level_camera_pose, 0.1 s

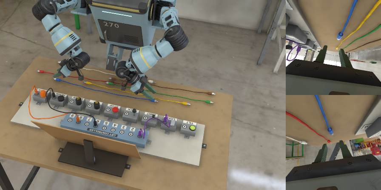R -427 1172 1326, -73 64 22, -28 2 -96, 40. L 99 1170 1175, 75 63 -20, 26 -1 96, 40. Base. Camera 1234, 3 71 71, 100 -4 0
R393793581427564522472502404040 L525792544575563480526499596040 B500500500

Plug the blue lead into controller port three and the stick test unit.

R393794581427564522472501404040 L525793544575563480527499596040
